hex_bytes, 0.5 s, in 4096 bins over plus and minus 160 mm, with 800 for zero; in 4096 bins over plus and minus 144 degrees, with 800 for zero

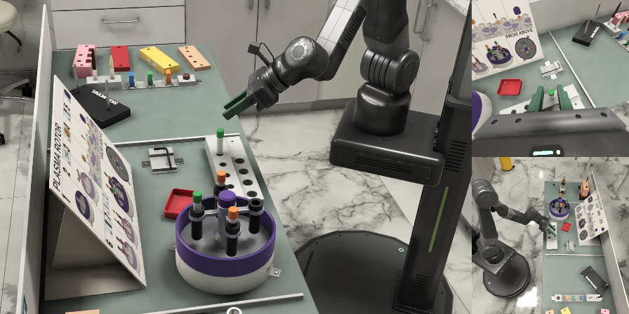R 13 766 1327, -74 67 6, 8 0 100, 26. Base. Camera 932, 2 56 83, 100 -4 0

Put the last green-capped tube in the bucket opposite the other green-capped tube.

7AA811888800800800C25800800800
